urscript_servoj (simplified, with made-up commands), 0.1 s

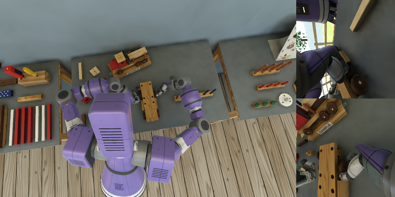R joints 73 46 -52 84 102 -79 44, 463 -123 42, -65 65 -40, 67 24 -71, 27, tips 15 17 124, 15 74 125, 6 44 63, -10 43 56. L joints 91 44 -82 111 106 -56 -128, 412 -2 47, 40 -61 -68, 91 32 26, 0, tips 21 -44 80, 17 -48 125, 6 -44 75, -10 -40 66. Torso joints 427. Base. Camera 127 -119 1181, 24 4 -97, 15 -99 0
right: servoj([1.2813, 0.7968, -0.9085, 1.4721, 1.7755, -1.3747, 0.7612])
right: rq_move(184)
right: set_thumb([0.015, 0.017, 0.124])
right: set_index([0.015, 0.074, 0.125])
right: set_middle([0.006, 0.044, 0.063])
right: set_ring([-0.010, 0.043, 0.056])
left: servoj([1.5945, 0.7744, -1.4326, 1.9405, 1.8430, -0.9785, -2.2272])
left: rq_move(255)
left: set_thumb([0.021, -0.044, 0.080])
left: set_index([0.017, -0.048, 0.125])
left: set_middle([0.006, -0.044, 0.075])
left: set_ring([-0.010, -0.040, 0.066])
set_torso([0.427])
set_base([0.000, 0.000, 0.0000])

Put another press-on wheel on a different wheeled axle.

right: servoj([1.2788, 0.7937, -0.9105, 1.4857, 1.7696, -1.3680, 0.7751])
right: rq_move(224)
right: set_thumb([0.016, 0.032, 0.122])
right: set_index([0.017, 0.059, 0.122])
set_base([0.000, 0.000, 0.0001])
